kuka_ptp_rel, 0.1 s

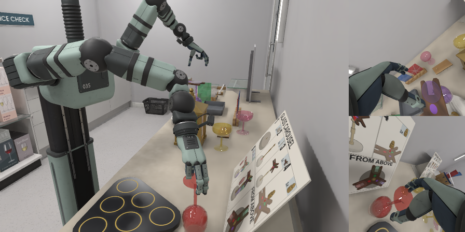R joints 106 -8 37 50 66 -9 15, 656 -138 165, 2 -2 -100, 71 -71 3, 67, tips 12 -1 104, 21 80 105, 5 78 105, -8 34 52. L joints 148 9 -96 113 -68 -12 -16, 293 559 358, 0 1 -100, -88 -48 -1, 78, tips 12 6 104, 20 -85 105, 6 -85 105, -8 -34 55. Torso joints 815. Base. Camera 882 -578 513, -52 79 -33, 84 54 -1

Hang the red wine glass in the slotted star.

R: GRIP(76.9)
L: GRIP(78.5)
